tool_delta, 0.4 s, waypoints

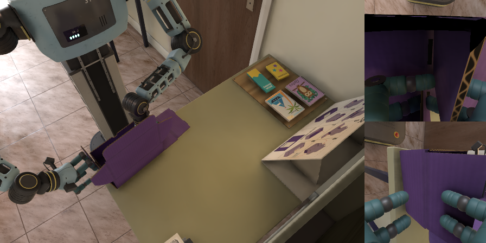R -342 854 380, 55 65 52, 48 -76 45, 38, tips 19 -27 111, 19 27 112, -19 27 112, -19 -27 111. L -164 946 532, 11 99 -11, 73 -1 69, 0, tips 19 18 108, 19 4 100, -19 -7 108, -19 7 107. Base. Camera 938, -4 83 55, 100 5 0

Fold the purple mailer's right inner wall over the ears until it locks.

R501512545537501500501t500499501i500500500m500500500r500500501 L501500507501500500501t500498501i500504497m500508495r500493496 B500500500
